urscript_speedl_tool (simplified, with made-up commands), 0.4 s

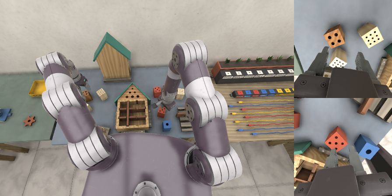R 116 791 364, 0 100 -1, 66 -1 -75, 29. L -431 774 502, 0 100 0, 99 0 -12, 65. Base. Camera 1751, 0 87 49, 100 0 0

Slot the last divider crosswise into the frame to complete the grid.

right: speedl(in_tool([0.188, 0.154, 0.009, 0.01, -0.02, 0.86]), a=5)
right: rq_move(176)
left: speedl(in_tool([0.000, 0.000, 0.000, 0.00, 0.00, 0.00]), a=5)
left: rq_move(79)
set_base([0.000, 0.000, 0.000])
